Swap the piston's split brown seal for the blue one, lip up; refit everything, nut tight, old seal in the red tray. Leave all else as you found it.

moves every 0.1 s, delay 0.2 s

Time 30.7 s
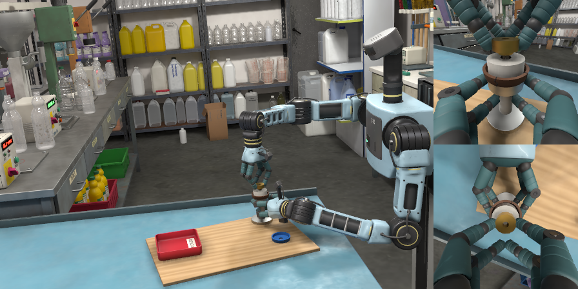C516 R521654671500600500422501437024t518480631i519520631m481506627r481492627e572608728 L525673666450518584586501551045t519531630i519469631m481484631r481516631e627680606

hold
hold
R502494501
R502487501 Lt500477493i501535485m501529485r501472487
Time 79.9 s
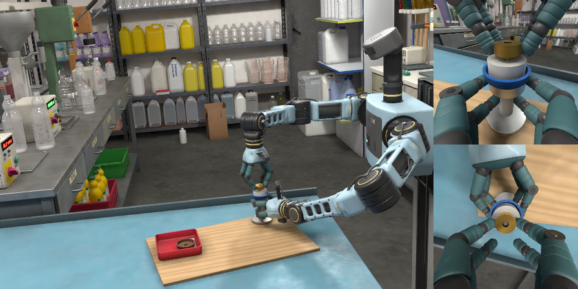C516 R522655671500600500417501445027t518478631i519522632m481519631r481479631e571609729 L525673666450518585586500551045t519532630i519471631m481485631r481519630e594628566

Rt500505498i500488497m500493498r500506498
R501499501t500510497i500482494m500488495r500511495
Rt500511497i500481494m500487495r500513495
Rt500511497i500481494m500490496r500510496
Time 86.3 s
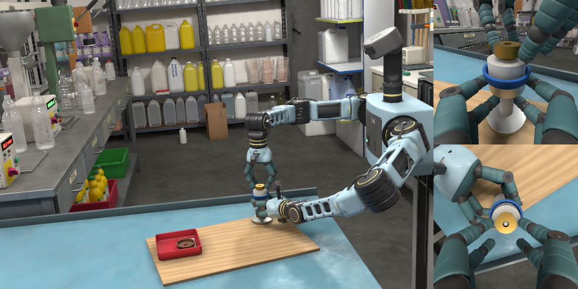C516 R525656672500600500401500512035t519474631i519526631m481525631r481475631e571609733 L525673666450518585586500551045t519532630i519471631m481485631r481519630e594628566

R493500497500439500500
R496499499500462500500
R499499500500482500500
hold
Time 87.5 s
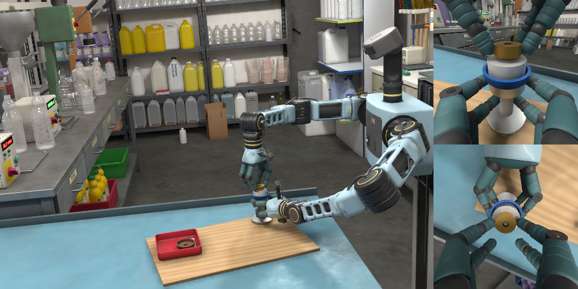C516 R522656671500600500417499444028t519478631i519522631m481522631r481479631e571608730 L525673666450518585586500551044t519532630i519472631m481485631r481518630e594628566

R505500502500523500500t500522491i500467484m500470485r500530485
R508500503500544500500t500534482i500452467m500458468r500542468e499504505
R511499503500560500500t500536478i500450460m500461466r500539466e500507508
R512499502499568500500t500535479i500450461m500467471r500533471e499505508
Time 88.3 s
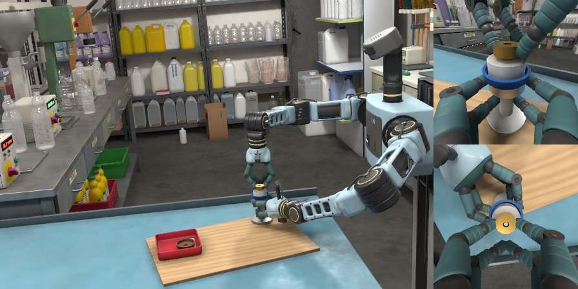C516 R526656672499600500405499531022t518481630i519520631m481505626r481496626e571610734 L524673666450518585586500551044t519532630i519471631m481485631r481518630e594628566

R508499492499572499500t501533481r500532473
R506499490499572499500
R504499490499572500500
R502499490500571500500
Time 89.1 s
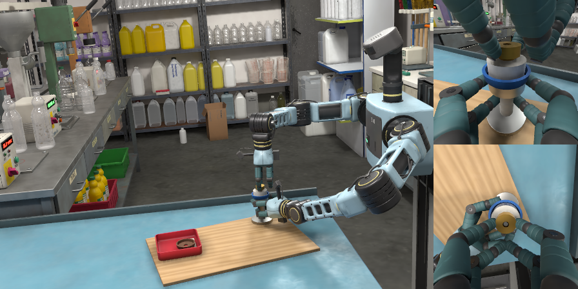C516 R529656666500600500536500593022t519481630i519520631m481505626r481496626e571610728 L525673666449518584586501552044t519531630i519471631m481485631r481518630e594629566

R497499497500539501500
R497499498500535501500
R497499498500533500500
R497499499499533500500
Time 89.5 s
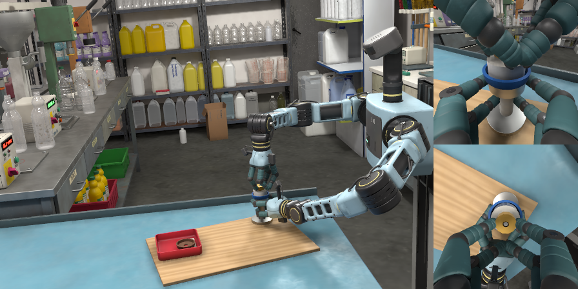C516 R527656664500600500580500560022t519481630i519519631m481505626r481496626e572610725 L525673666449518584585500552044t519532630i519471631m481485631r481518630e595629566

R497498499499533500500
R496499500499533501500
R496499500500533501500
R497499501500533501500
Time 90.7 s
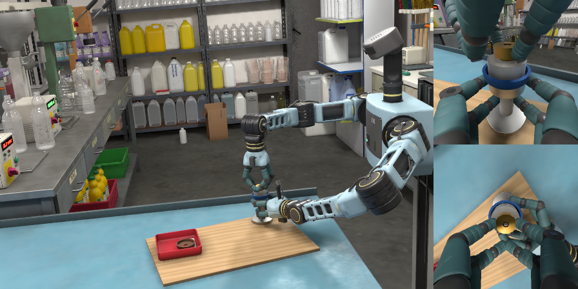C516 R522656663500600500588500452022t519481630i519519631m481505626r481496626e573610721 L525673666448518584585500552044t519532630i519471631m481485631r481518630e595629566

R498499505500533500500e501503498
R498499505500533500500e501503498 L501500502500499500500
R499499506500533500500e500505499
R499499506500533500500i501452462m500469474r500531474e501501501
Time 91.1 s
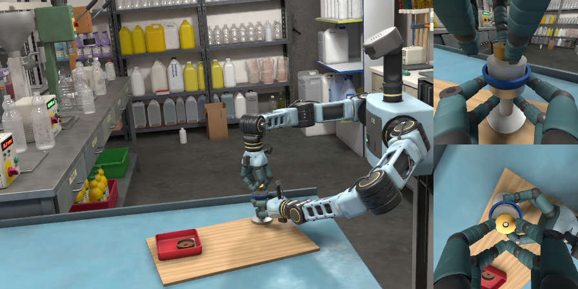C516 R521656664500600500564500423022t518481630i519519631m481505626r481496626e573610721 L525673666448518584585500552044t519531630i519471631m481485631r481518630e595629566

R500499506500533500500e500502501
R500498506500533500500
R501498506500533500500
R501498506500532500500
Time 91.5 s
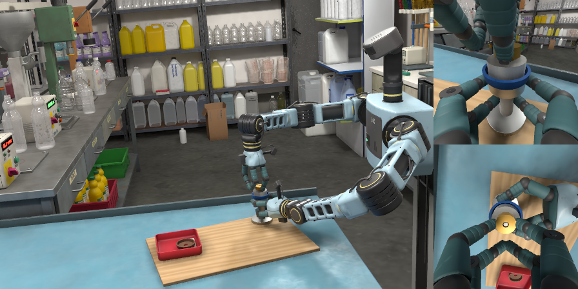C516 R520656666500600500531500405022t518481630i519519631m481505626r481496626e573611722 L524673666448518583585500553044t519531630i519471631m481485631r481518630e595630565

R502499506500532500500
R502499506500533500500
R503498506500533500500
R503498506500532500500
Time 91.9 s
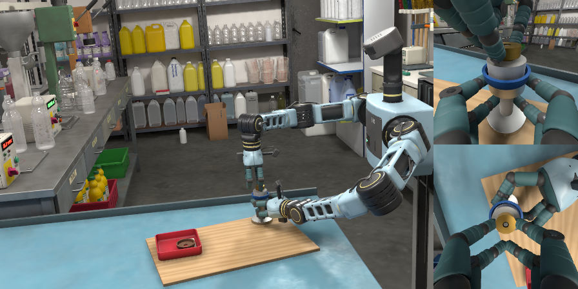C516 R520656668500600500494500400022t518481630i519519631m481505626r481496626e572611723 L524673666448518583585500553044t519531630i519471631m481485631r481518630e595630565

R503498504500523500500
Lt499464485i501553462r501452463
hold
hold
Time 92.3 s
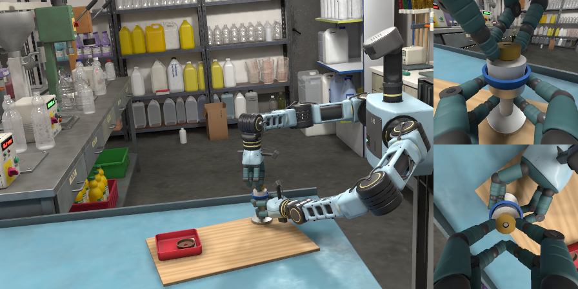C516 R520656669500600500463500407022t518481630i519519631m481505626r481496626e572612725 L524673666448518583585500553044t519531630i519471631m481485631r481518630e595630565

R501499501
Rt501532483i501452462
R501498501t500517493i501471486m500482489r500518489
R501498501500499500500t499500500i500501500m500501500r500501500
R501498499500487500500t500498500i500502500m500502500r500498500
R500498495500465500500t500497500i500504500m500504500r500496500
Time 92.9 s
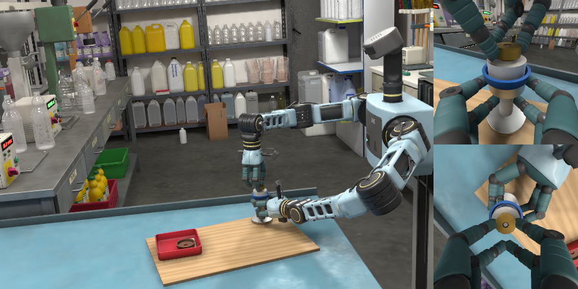C516 R520656669500600500461500408024t518480630i519520631m481506626r481495626e572612725 L524673666448519583585500553044t518531630i519471631m481485631r481518630e595630566

R500499492500445500500t501495500i500505500m500510502r500488502
R502499490500434500500t501494500i500505500m500513503r500486503
R504500490500429500500t501494501i500503500m500513504r500486504
R506500491500428500500t500499501i500501500m500510503r500490503
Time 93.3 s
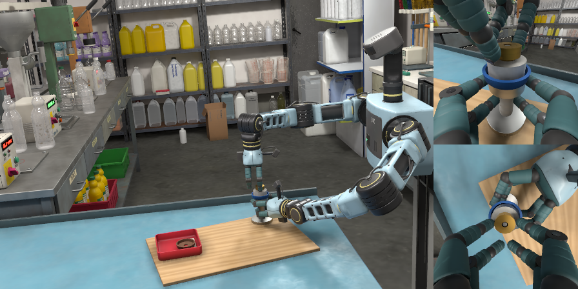C516 R520656667500600500511500401035t518474630i519525631m481514628r481486628e573611722 L524673666448519583585500553044t518531630i519471631m481485631r481518630e595630566

R508499492500427501500t500502501m500507502
R509499494500427501500t500503500r500496501
R509499496500440500500
R506500498500462500500
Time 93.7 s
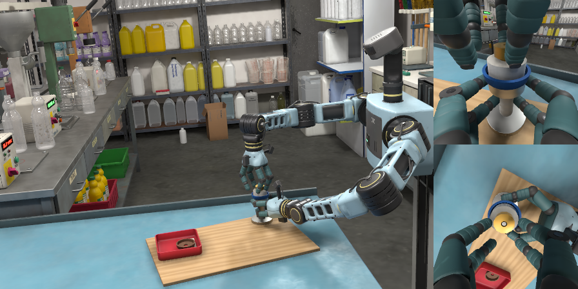C516 R522656663499600500581500441037t519473631i519526631m481524631r481476631e573610721 L524673666448519583585500553044t518531630i519471631m481485631r481518630e595630566

hold
hold
hold
hold
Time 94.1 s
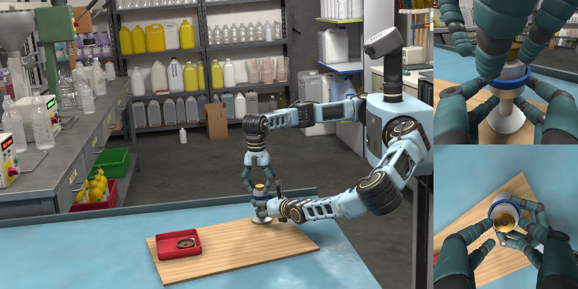C516 R523656663500600500596500471036t519474631i519526631m481525631r481475631e573610721 L524673667448519583585500553044t518531630i519471631m481485631r481518630e595630566

R501499502t500506500i500494500m500495500r500505500
R501499503t500510500i500490500
R501499503t500505500i500495500m500495500r500505500
Rt500499500m500495500r500505500
Ri500500499m500495500r500505500
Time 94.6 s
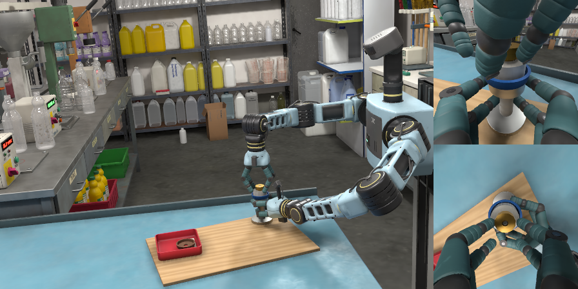C516 R523656663500600500596500471027t519479632i519521631m481521631r481479631e573610721 L525673667448519583585500553044t518532630i519471631m481485631r481518630e595630566

R501500502500502500500t500516494i500477491m500480492r500520492 L501499501501499501500
R500500502500510500500t500531486i500459476m500463477r500537477
R498499503500520500500t500538477i500449460m500456462r500544462
R498499503500527500500t500535479i500451462m500468472r500533472
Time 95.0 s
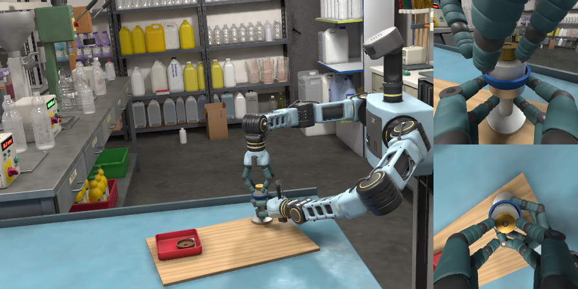C516 R523656663500600500595500469024t519480631i519520631m481509628r481491628e573610721 L525673667448518583585500553044t518532630i519471631m481485631r481518630e595630565

R497499504500531500500t500534481i500452464m500469475r500531475
R497499504500532500500t500532482i500453466m500471477r500530476
R497499505500533500500r500529477
R498499505500533500500t501531483i500454467m500472478r500529478
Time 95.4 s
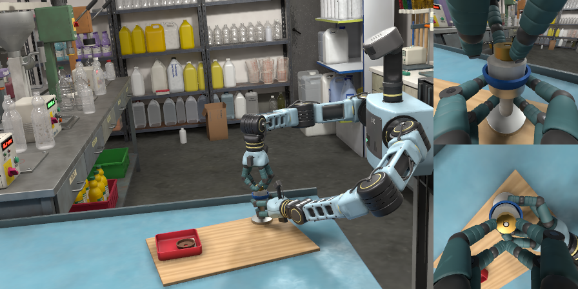C516 R522656664500600500582500443022t518482630i519520631m481505626r481495626e573610720 L525673667448518583585500553044t518531630i519471631m481485631r481518630e595630565

R498499505500533500500i500454468r500528478
R499499506500533500500
R499499506500532501500
R500499505500526501500t501530484i500454469m500473480r500528479
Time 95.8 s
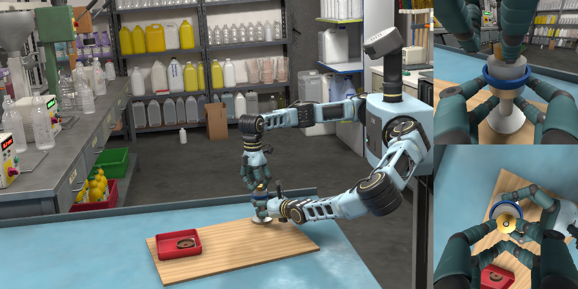C516 R520656665500600500556500417022t518482630i519520631m481505625r481495626e573610721 L525673667448518583585500553044t518531630i519471631m481485631r481518630e595630566

R501499504500519500500 L501500500
R501499503500515500500
R501499503500513500500 L501500500500498500500
R501499503500512500500
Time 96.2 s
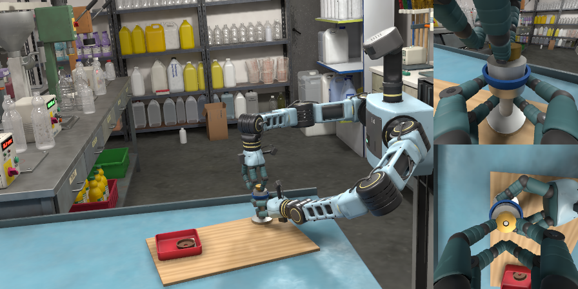C516 R520656666500600500531500405022t517482630i519520631m481505626r481495626e573610722 L525673667448518584585500553044t518531630i519471631m481484631r481518630e595630566

R501499503500512500500
R502499501500498500500 L501499501500500500500
hold
hold
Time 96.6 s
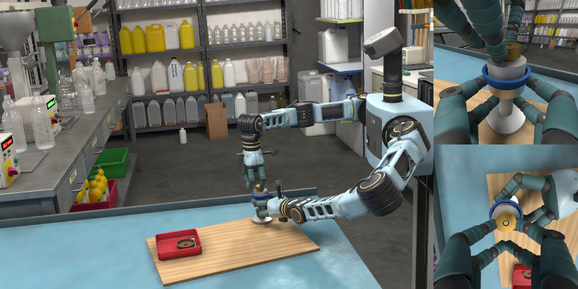C516 R520656667500600500520500402022t517482630i519520631m481505626r481495626e572610722 L525673667448519583585500553044t518531630i519471631m481484631r481518630e595630565

Ri499454468
Ri499454468
R502499501500502500500i499454468
R501499502500507500500i499454468
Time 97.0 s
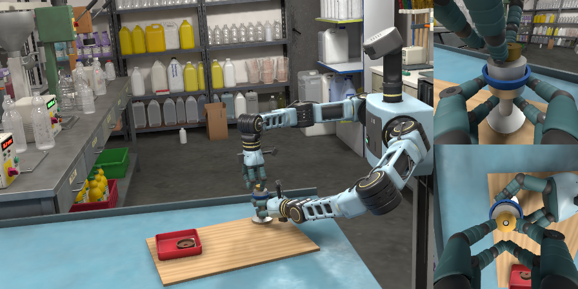C516 R520656667500600500526500403022t518482630i519520631m481505626r481495626e572610722 L525673667449519584585500552044t518531630i519471631m481484631r481518630e595629566

R501499503500511500500i499454468
R501499503500515500500i498454468
R501499504500516501500i498454468
R501499504500517501500i498454468
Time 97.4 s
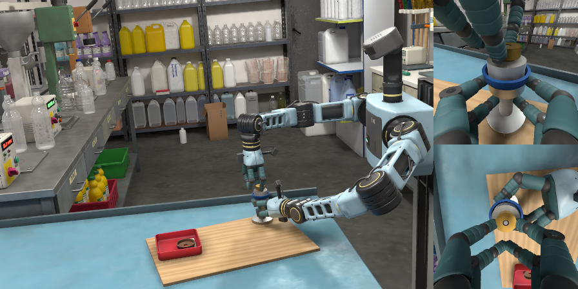C516 R520656667500600500517500401022t517482630i519520631m481505626r481495626e572610722 L525673667449519584585500552044t518531630i519471631m481484631r481518630e595629566

R501499504500516500500i498454468
R502499503500514500500i498454468
R502499502500511500500i498454467m500472479 Lt501464486i499553461
R504500501500507500500t501528486i498457469m500473480r500527480
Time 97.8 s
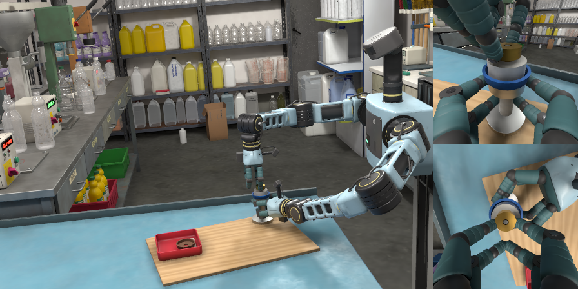C516 R519656668500600500500500400019t518483629i519518631m481505626r481495626e572610723 L525673667449519584585500552044t518532630i519472630m481485631r481518630e595629565

R503500501500506500500t501527487i498458471m500474481r500526481
R503500501500505500500t501526487i498459472m500475482r500525482
R504500501500506499500t501525488i498459473m500476483r500524483 L499500501
R504500502500508499500i498460474m500477484r500524484
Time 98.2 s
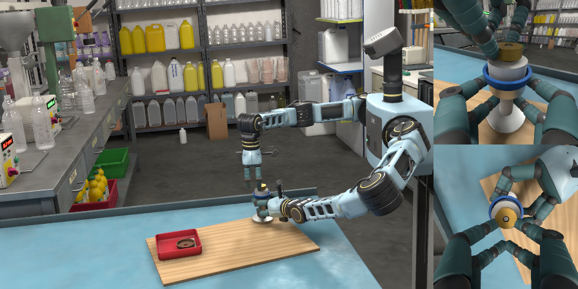C516 R519656668499600500492500400018t518484629i519518630m481505626r481495626e572610723 L525673667448518584585500553044t519532630i519472630m481485631r481518630e595630565

R504500502500512500500t501524489i498461475m500477485r500523485
R504500503500514500500i498461475m500478485
R504500502500514500500t501523489i497461475r500522485
R504500502499510499500t501522490i497462476m500478486
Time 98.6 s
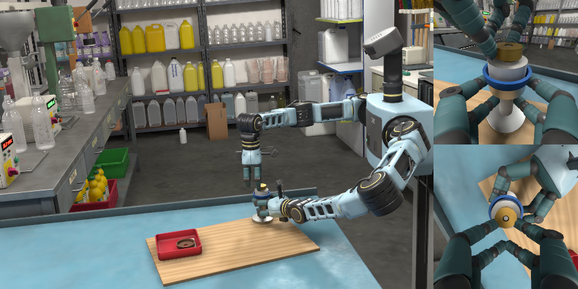C516 R519656669499600500480500402018t518484629i519518630m481505626r481495626e572610724 L525673667448518584585500552044t519532630i519472630m481485631r481518630e595630565

Ri497462476m500479486r500521486
Ri497463477m500479487
R504500500500501500500t501521491i497463477r500521487
Ri497463477m500480487 L498500501500498499500
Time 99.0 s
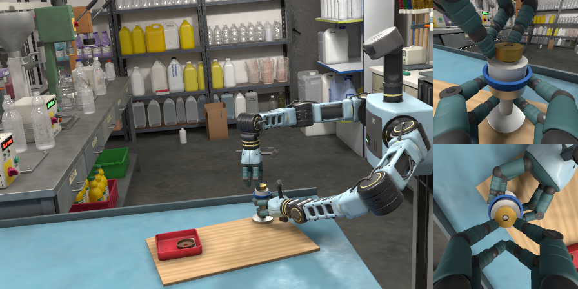C516 R519656669500600500472500404018t518484629i519518630m481505626r481495626e572611725 L526673667449518584585501552044t519532630i519472630m481485631r481518630e595630565

Ri497464477r500520487
Ri497464478
Rt501520492i497465479m500481488r500519488
R501500501500500500500i497466480m500482489
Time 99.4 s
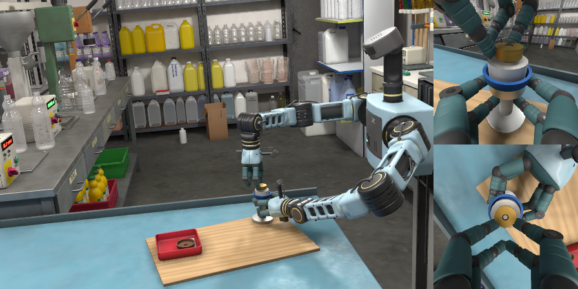C516 R519655669499600500472500404017t518484629i519517630m481505626r481495626e572611725 L526672667448518583585501553044t519532630i519472630m481485631r481518630e596631565

Rt501519493i497466480
Rt501516493i497471482 L498501502t500462484i500551467m500547458r500452460
Ri497474484
Rt500514493i500477487m500478487r500522487
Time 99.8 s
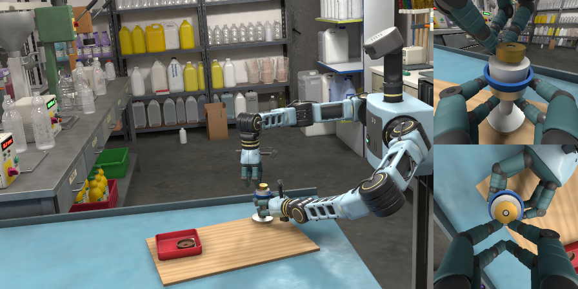C516 R518656670499600500471500404000t518494627i519506626m481505626r481495626e572610724 L526672667448518583585501553044t519533630i519474630m481485631r481518631e596631565

hold
R505499500t500512494i500479488m500480488r500520488
R506500499500499499500t501501498i500491495m500492495r500508495
R507501499t501486503i500510502m500512502r500488502
Rt501477504i500522504m500524504r500476504
Rt501476504i500524504r500477504
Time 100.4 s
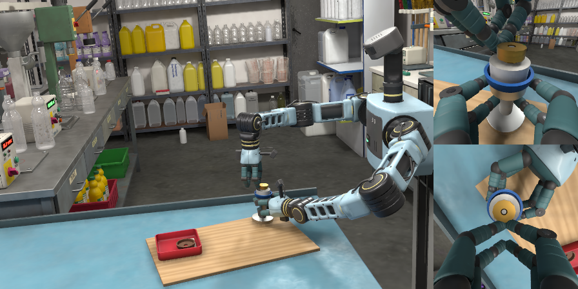C516 R519655669499600500471500404000t518492627i519507627m481507627r481493627e572610724 L526672667448518583585502553044t519533630i519474630m481485631r481518631e596631565

Rt501481503i500521503
Rt500495501i500510501r500493501 Li500552465
Rt500501500i500501500m500502500r500498500
Rt500504499i500497499 L501499501501500501500
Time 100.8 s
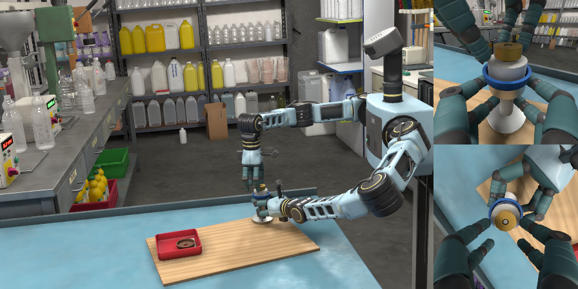C516 R520656669500600500471500404047t519468632i519531631m481528631r481472631e572611725 L525673667447520583584500554044t519532630i519472630m481485631r481518630e596631565

hold
Ri500497500r500501500
Rt500501500m500499500
Rr500502500
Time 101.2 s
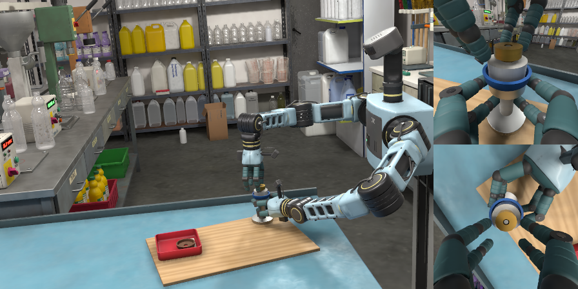C516 R520656669500600500472500404040t519472631i519528631m481528631r481472631e572611725 L525673667447519583584499554044t519532630i519472630m481485631r481518630e596631565

R502499499499488500500t500503499i500495499m500495499r500505499
R502499496499471500500t500501500i500499500m500500501r500501500
R502499493500456500500m500500501
R503499492500449500500t500499501
R505499491500446500500
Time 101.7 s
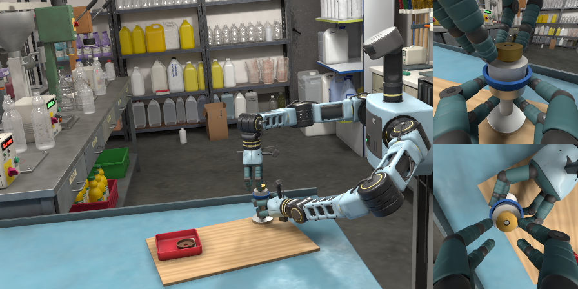C516 R520656668500600500497500400036t519474631i519526631m481527631r481474631e572610724 L525673667447519583584499554044t519532630i519472630m481485631r481518630e596631565

R506499492500446500500
R505499494500458500500
R504499497500475500500
hold
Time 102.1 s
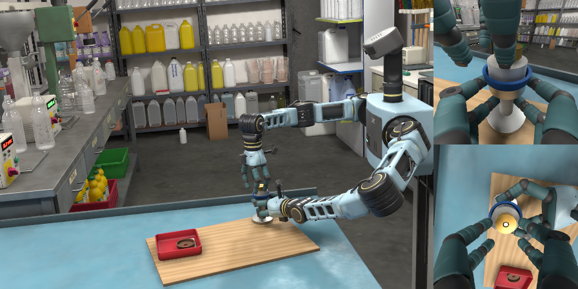C516 R521656665501600500553500415037t519473631i519526631m481527631r481474631e573610721 L525673667447519583584499554044t519532630i519472630m481485631r481518630e596631565

hold
hold
hold
Rt500509500i500492500m500491500r500508500
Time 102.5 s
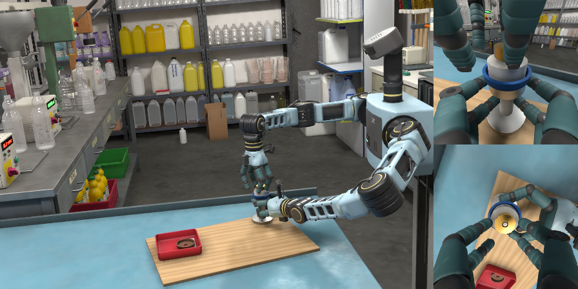C516 R522655664501600500561500420037t519473631i519526631m481527631r481474631e573610721 L525673667447519583584499554044t519532630i519472630m481485631r481518630e596631565

R500500501500500501500t500504499i500494499m500493498r500506499
Rt500517494i500475491m500474490r500525491
R501499501500501501500t500499500i500501500m500495500r500504500
R501499501i500502501m500499502r500501502
Rt500509498i500485496m500495499r500506499
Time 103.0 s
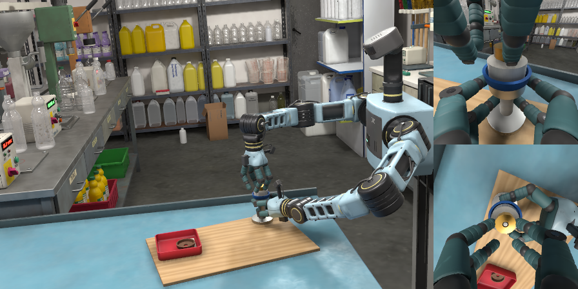C516 R521656664500600500560500420026t519479630i519521630m481510627r481489627e573610721 L525673667447519583584499554044t519532630i519472630m481485631r481518630e596631565

R501499502500505500500t500525489i500464481m500472483r500528483
R500500503499510500500t500535479i500451463m500458464r500542464 Lt499463485i500553464r500452461
R500499503499514500500t500535479i500451461m500465469r500535469
R500499504500515500500t500535479i500450460m500465469r500534470 L501500502
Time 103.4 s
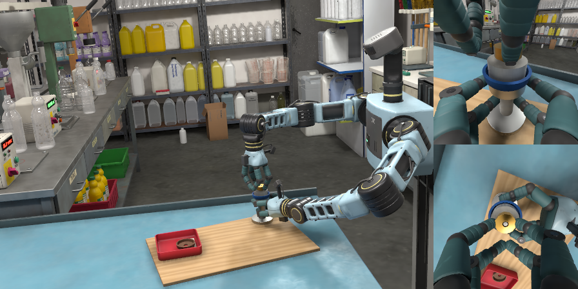C516 R521656665500600500556500417023t519481630i519520630m481505626r481495625e573610721 L525673667447519583584499554044t519532630i519472630m481485631r481518630e596631565

R500499504500516500500t500534480
R500499504500516500500
R501499503500517500500m500466470 L501500501500499501500
R501499503500516500500
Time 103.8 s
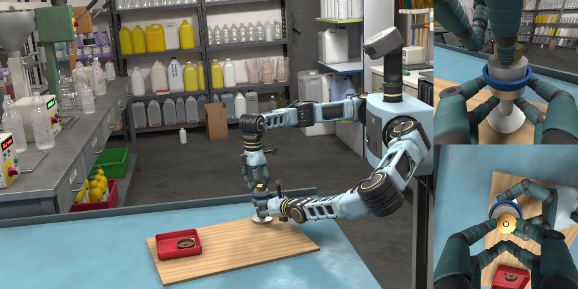C516 R521656666500600499541500409022t519481629i519519630m481505626r481495625e573610722 L525673667448519583584499554044t518532630i519472630m481485631r481518630e596631565

R501499503500512500500
hold
hold
hold
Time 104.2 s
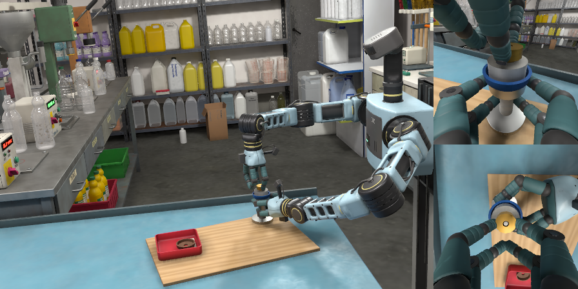C516 R521656666500600499528500404022t518481629i519519630m481505626r481495625e572610723 L525673667447519583584499554044t518532630i519472630m481485631r481518630e596631565

hold
Rt500519492i500470485m500480487r500520487 Lt500467488i500548471m500544466r500456468
Rt500499500i500499500m500499500r500499500 Lt500476493i500537482m500535478r500465480
Rt500498500i500502500m500502500r500498500 L500500501t500491499i500514497m500513495r500487496
R501498501t500496500i500504500m500504500r500496500 Lt500501500i500499500m500499500r500501500
R502491501t501493500i500508500m500514502r500487502 Lt500503500i500497500m500497500r500503500
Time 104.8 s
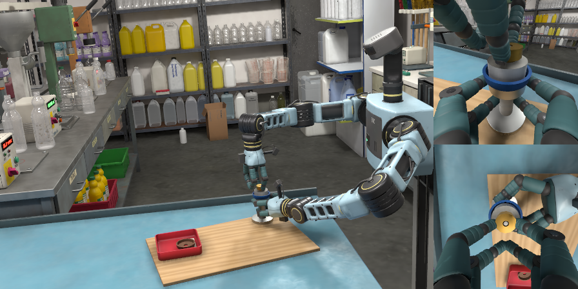C516 R521656666500600499527500404025t518479630i519520631m481506626r481494626e572610723 L525673667447519583584499554044t518532630i519472630m481484631r481518630e596631565

R502481501500500501500t501491501m500517504r500484504 Lt500505500i500496500m500496500r500505500
R504470506499496503500i500505500m500516504r500484504 Lt500515500i500486500m500473499r500523500
R506464512498492506500t500499501m500511503r500489503 L502499500i500488500m500475499r500525499
R508466519496488509500m500507501r500493501 L506499494t500506501i500492500m500481500r500517500
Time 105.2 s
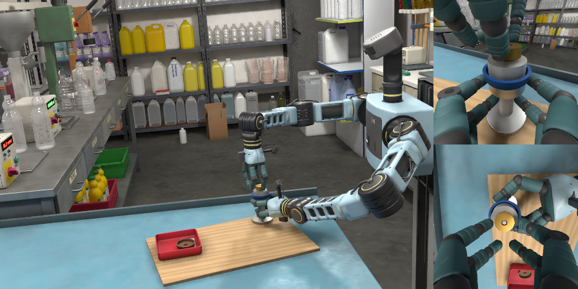C516 R520652666499600499527500404040t519471630i519527631m481519629r481481629e572608723 L525673667447519583584500554053t518537630i519468631m481480631r481523631e596632565

R509473523495486511500r500496501 L512499486t500496501i500498500r500506500
R510479525495484512500 L520497473m500498500
R511482524496484512500 L525493462
R510486520496487510500r500499500 L528485458
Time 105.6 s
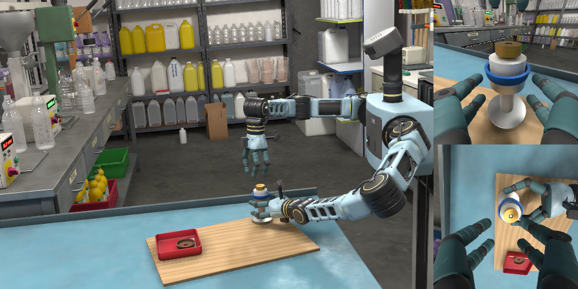C516 R522642672489599494540499408041t518471631i519528631m481527631r481473631e571605738 L527673664447519582584500554070t518544631i519458631m481458631r481543631e599629562

R508490515497490508500 L527478460
R505494510 L522477469
L516481478
L509488488
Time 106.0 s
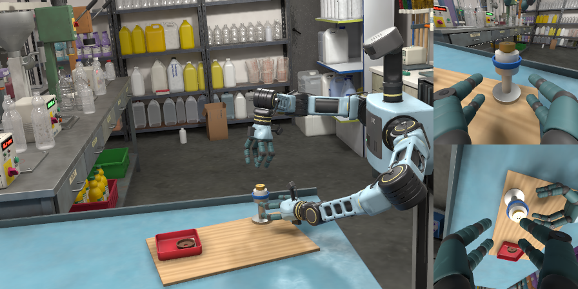C516 R525637678479597487553500415041t518472631i519528631m481528631r481472631e572605749 L536668650446519582584500555068t518542631i519458631m481458631r481542631e612620554

hold
hold
hold
hold
